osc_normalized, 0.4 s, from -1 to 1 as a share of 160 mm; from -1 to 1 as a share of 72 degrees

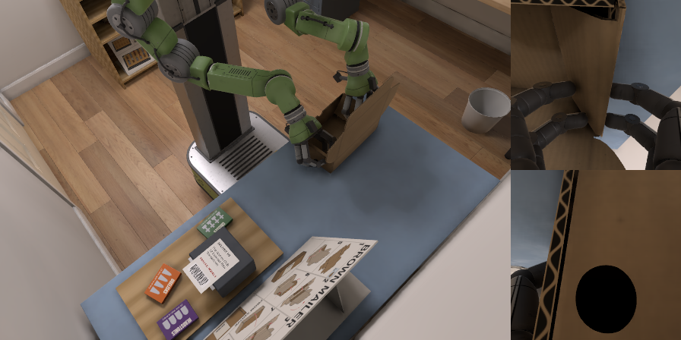R 556 -65 23, 75 -5 -67, 0 100 -7, 5, tips 18 -9 128, 18 13 126, -18 12 128, -18 -9 129. L 538 140 39, 41 -6 -91, -3 100 -8, 30, tips 18 18 130, 18 -28 132, -18 -16 129, -18 17 129. Base. Camera 903 -531 939, -44 29 -85, 67 74 -9

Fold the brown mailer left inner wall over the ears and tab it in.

[-0.001, -0.002, 0.001, 0.000, 0.000, 0.000, 1.00, 0.000, 0.000, 0.000, 0.000, 0.000, 0.000, 0.000, 0.000, 0.000, 0.000, 0.000, 0.000, 0.044, 0.041, -0.049, 0.085, -0.188, 0.002, 0.60, 0.000, -0.008, -0.006, 0.000, 0.001, 0.001, 0.000, 0.009, -0.006, 0.000, -0.008, -0.004, 0.000, 0.000, 0.000]
